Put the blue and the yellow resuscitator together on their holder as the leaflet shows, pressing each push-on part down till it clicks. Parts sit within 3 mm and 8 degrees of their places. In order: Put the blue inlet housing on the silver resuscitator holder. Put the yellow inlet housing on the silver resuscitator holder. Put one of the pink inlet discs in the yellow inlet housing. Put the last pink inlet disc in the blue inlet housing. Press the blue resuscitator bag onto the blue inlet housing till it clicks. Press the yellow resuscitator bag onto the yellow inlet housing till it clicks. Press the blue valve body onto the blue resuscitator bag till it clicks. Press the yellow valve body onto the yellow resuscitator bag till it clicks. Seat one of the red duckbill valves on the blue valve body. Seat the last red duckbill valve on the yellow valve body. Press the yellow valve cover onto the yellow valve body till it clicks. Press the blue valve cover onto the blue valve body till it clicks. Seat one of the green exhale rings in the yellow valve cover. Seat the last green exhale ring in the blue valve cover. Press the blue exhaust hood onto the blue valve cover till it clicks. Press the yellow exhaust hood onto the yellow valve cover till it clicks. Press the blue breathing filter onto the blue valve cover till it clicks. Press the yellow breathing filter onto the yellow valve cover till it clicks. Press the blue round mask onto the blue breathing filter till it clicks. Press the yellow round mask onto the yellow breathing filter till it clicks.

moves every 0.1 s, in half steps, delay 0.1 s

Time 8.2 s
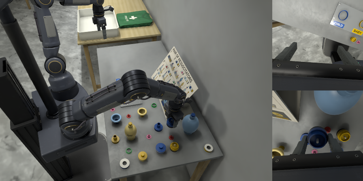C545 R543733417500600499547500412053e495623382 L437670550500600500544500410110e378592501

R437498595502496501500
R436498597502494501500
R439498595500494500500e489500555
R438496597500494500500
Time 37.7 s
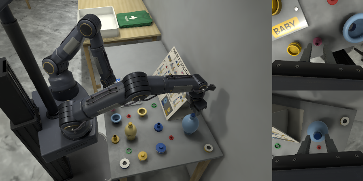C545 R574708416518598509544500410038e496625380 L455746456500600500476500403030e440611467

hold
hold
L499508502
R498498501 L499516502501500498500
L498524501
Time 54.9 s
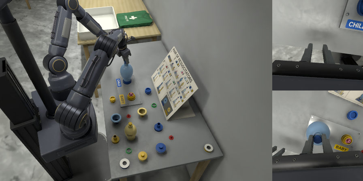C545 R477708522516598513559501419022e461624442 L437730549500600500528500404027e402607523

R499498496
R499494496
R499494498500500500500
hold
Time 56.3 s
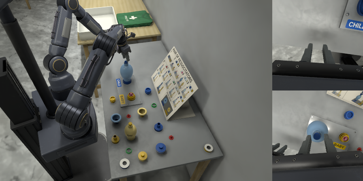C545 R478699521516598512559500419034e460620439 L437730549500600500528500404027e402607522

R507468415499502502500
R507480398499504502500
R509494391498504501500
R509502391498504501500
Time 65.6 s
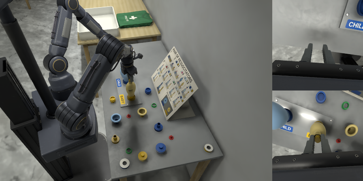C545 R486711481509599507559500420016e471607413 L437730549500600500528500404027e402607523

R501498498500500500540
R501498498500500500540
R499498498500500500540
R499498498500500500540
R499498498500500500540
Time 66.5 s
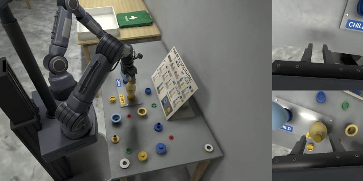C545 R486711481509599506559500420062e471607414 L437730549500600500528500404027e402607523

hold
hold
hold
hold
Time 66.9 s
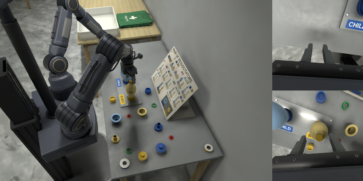C545 R486711481509599506559500420062e471607414 L437730549500600500528500404027e402607523

hold
hold
hold
R501500498500500500460
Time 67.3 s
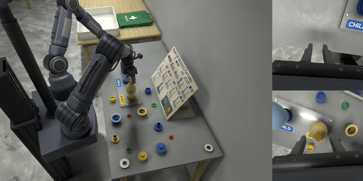C545 R486711481509599506559500420062e471607414 L437730549500600500528500404027e402607523

R501502498500500500460
R499504496500500500460
R499504496
R499504498500500500472
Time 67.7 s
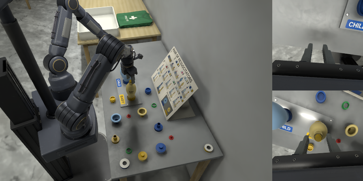C545 R486712480508599506559500420040e471608414 L437730549500600500528500404027e402607523

hold
R499502498
R499504498
R501504498
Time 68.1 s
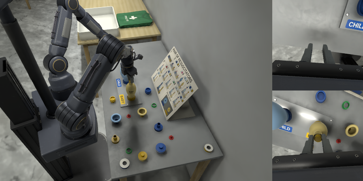C545 R486713480508599506559500420019e471608414 L437730549500600500528500404027e402607523

R501506498
R499510498
R499516498
R499522498
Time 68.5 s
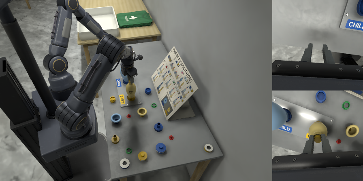C545 R486714481509599506559500420019e471608415 L437730549500600500528500404027e402607523

R499528496500500500500
hold
R499524496500500500512
R499516496
R499504496
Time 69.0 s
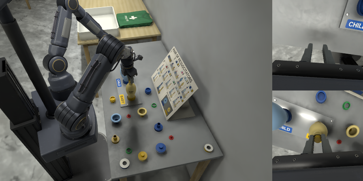C545 R486714481509599507559500420019e471609415 L437730549500600500528500404027e402607523

R499498496
R499494498
hold
hold
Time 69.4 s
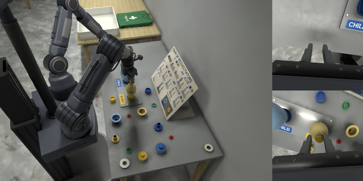C545 R486714481509599506559500420031e471608415 L437730549500600500528500404027e402607523

hold
hold
hold
R499486498
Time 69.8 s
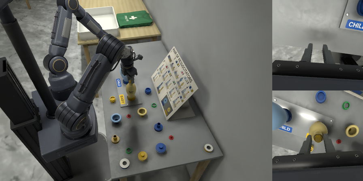C545 R486713481509599506559500420031e471608415 L437730549500600500528500404027e401607523

R499474498
R504462499
R512458503
R526462509499496502500
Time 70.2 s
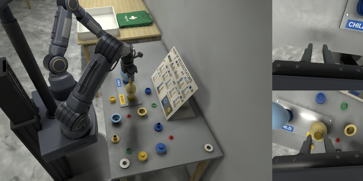C545 R486708481509599507559500420031e470606413 L437730549500600500528500404027e402607523

R539474517498494501526
R550496522498490501500
R555516525497488503500
R557540526497484503500
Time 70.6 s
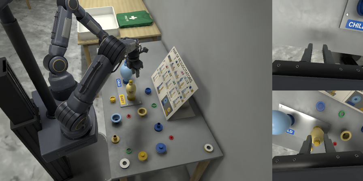C545 R495704485507600505564500423032e473609413 L437730549500600500528500404027e402607523

R558562524497482503500
R550580522497478503500
R545590518496476505500
R539596517495476505500
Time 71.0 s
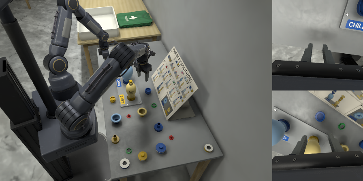C545 R507718491503600503574500433057e481622421 L437730549500600500528500404027e402607523

R534590513495480503500
R528582512498484501500
R523564508500490500500
R515544504
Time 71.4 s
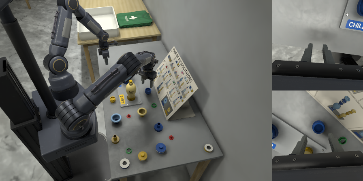C545 R514737494500600500582500443057e487639429 L437730549500600500528500404027e401607522

R508526502500498500500
R502510501
hold
R501498498
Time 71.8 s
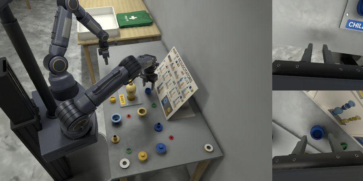C545 R515742494500600500583500445057e488645431 L437730549500600500528500404027e401607522

hold
R499500498
R499508498
R499516498
R499526498
R499530498
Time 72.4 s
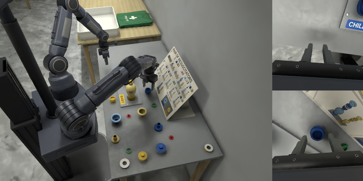C545 R515744494500600500583500445057e488646432 L437730549500600500528500404027e401607522

R499526498
R501516498
hold
hold
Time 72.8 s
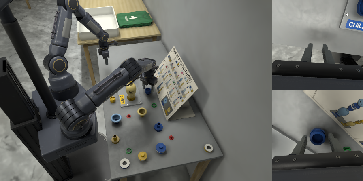C545 R515749495500600500583500445057e489650433 L437730549500600500528500404027e401607522

R499498498500500500469
hold
hold
hold
hold
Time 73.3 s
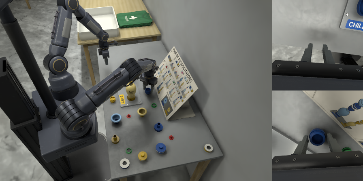C545 R515749495500600500583500445043e489650433 L437730549500600500528500404027e401607522

hold
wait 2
R499486498e504498493
R499468498
R493442502
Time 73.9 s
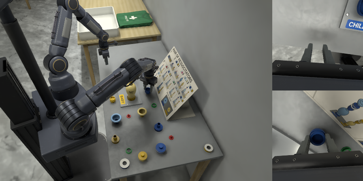C545 R515748494500600499583500445040e489650432 L437730549500600500528500404027e401607522

R485420508
R475402516
R466398520
R458398526
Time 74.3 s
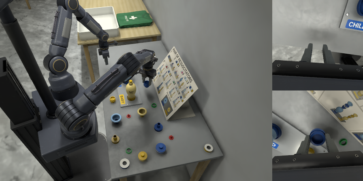C545 R512731497500600500583500445040e487640431 L437730549500600500528500404027e401607522

R452400531
R450402532
R450404532
R447406535
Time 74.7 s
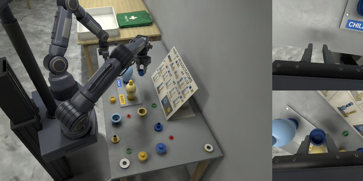C545 R502710504500600500583500445040e479630432 L437730549500600500528500404027e401607522

R442412538
R435428542
R432444546
R434468544
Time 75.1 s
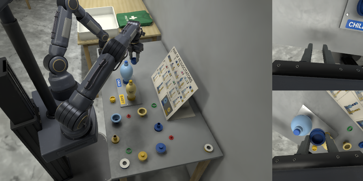C545 R489694512500600500583500445040e471626436 L437730549500600500528500404027e401607522

R440490540
R452514531
R465528522
R480532511
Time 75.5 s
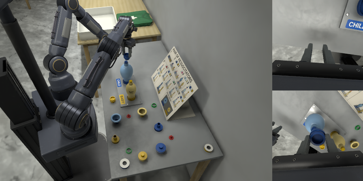C545 R478693520500600499583500445040e463628443 L437730549500600500528500404027e401607522

R493524502
R499512498
hold
hold
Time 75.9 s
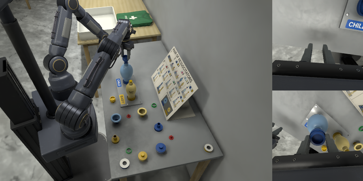C545 R476697522500600499583500445040e463630445 L437730549500600500528500404027e402607522

hold
R501502498
R501508498
R501510496
R499510496
R499512498e509508498
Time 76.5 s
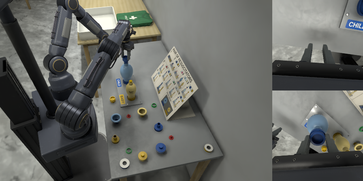C545 R477699522500600499583500445040e463631445 L437730549500600500528500404027e401607522

R499516498
R499518498
R499518498
R499522498
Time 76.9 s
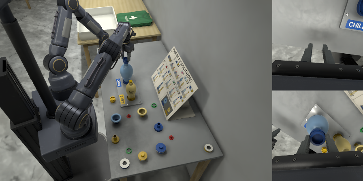C545 R477702522500600500583500445040e464631445 L437730549500600500528500404027e402607523

R499528496500500500500
R499530496
R499526496
R499514496
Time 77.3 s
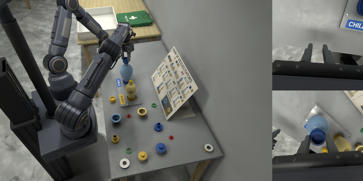C545 R477702522500600501583500445040e464631445 L437730549500600500528500404027e402607523

R499502496
R499492496
R497486495
R497484495
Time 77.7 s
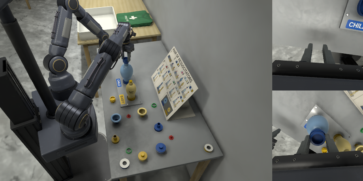C545 R477702522500600500583500445040e464631445 L437731550500600500528500404027e402607523

hold
hold
hold
R499502498
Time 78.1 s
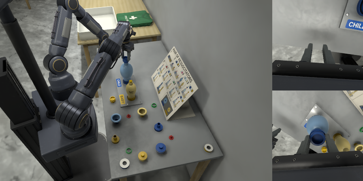C545 R477700522500600500583500445040e464631445 L437730549500600500528500404027e402607522

R499508498
R499508498
R499504496500500500514
hold
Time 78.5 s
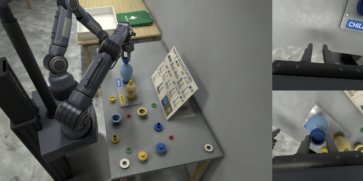C545 R477702522500600500583500445040e464631445 L437730549500600500528500404027e402607522

R499500496
hold
hold
hold
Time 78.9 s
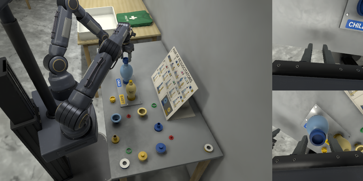C545 R477702522500600500583500445054e464631445 L437730549500600500528500404027e402607522

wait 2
R499486498 L502498486500500500526
R501470496 L504500470
R503454490 L511502445
R508448479500500500477 L515504423
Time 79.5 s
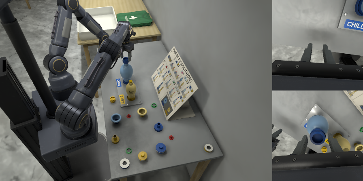C545 R477699522500600500583500445054e464630445 L438730547500600499528499404035e402606522

R519456462 L519504406
R531466440500502500500 L522506396
R543482418500504500500 L524506390
R549496405500506500500 L523506392
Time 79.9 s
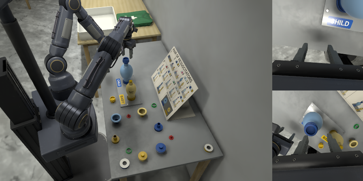C545 R481691514500600500583500444043e466623438 L442732529500600500528500404053e408604515

R552510400500506500500 L521508392
R554518401500506500500e538472421 L521510392
R553526403500506500500 L521512392
R553530405500506500500 L523512392
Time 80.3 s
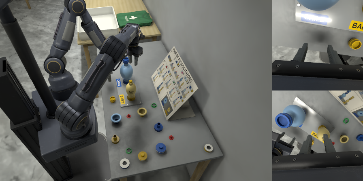C545 R492692495500600500581500441031e474614421 L447734507500600500528500404053e418602504

R550534406500508500500 L522516396501500498500
R553540405500508500500 L522522398
R550542406500510500500 L517524414500500500500
R549544410500510500500 L515522431
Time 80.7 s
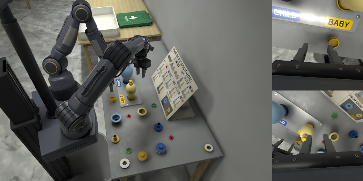C545 R503700475500600500577500437031e479611407 L451738485500600501528500404053e429604487

R549546412498512499500 L508516455
R551548412498514499500 L503512472
R551546412500514500500 L500506485
R552544408500514500500
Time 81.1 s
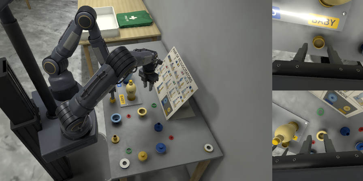C545 R514710457500600500572500430031e483611397 L454741474500600501528501404053e435607478

R552544408500514500500
R553544411500512500500
R551546412500510500500e528526458
R551550412500508500500
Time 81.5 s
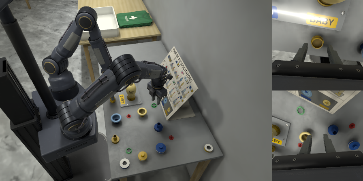C545 R525719438500600500565500424031e487613388 L454742474500600500528500404053e435607478

R548554416
R549556418499504498500
R547558418499504498500
R546560423500504500500
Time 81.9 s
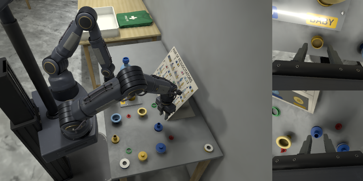C545 R536731420500600500561500421031e493620380 L454742474500600500528500404053e435607478

R539554434
R531544448
R521530462499502498500
R513520476
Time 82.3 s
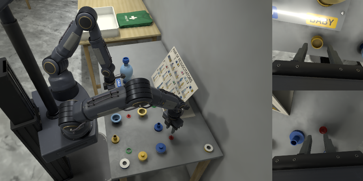C545 R544742406499600500560501420031e498629375 L454742474500600500528500404053e435607478

R505508489
hold
hold
hold
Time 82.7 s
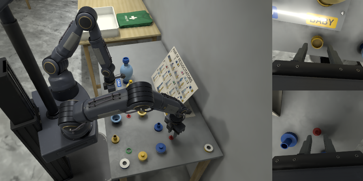C545 R546745403500600500559500419031e499631374 L454742474500600500528500404053e435607478

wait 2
R497498503 L499500504
hold
R497498503
hold
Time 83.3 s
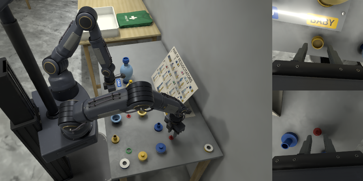C545 R546745403500600500559500419031e499631374 L454742474500600500528500404053e435607478

hold
L498508501
L498516501
L498526499
L498532499
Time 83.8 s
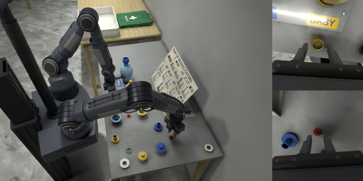C545 R546745403500600500559500419031e499631374 L454744474500600500528500404053e437608478

L498526501
L498516501
L498506499
hold
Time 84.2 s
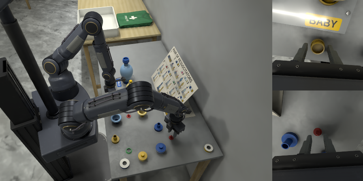C545 R546745403500600500559500419031e499631374 L454749474500600500528500404053e442613477

hold
L498500501500500500469
hold
hold
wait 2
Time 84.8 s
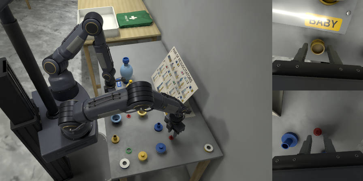C545 R546745403500600500559500419031e499631374 L454749474500600500528500404044e442613477

hold
hold
hold
L498486499500500500490
L498470499500500500490
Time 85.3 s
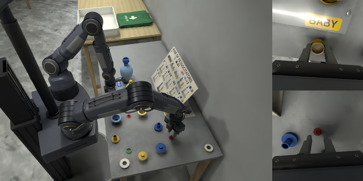C545 R546745403500600500559500419031e499631374 L454749474500600500528500404035e442613477

L502442501500500500490
L508418502
L515402504
L523394506
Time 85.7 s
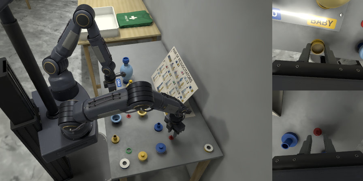C545 R546745403500600500559500419031e499631374 L455736474500600500528500404035e433605479

L531392508
L535394508
L542398507
L549402509
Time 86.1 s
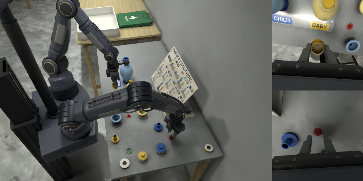C545 R546745403500600500559500419031e499631374 L462714476500600500528500404035e415595484

L559418512
L567436514
L569464515
L563488513
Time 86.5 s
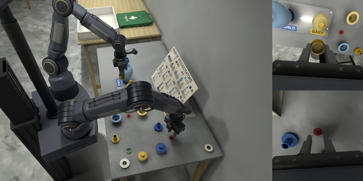C545 R546745403500600500559500419031e499631374 L475698478500600500528500404035e411593486

L549514509
L537528508
L519528505
L507522504
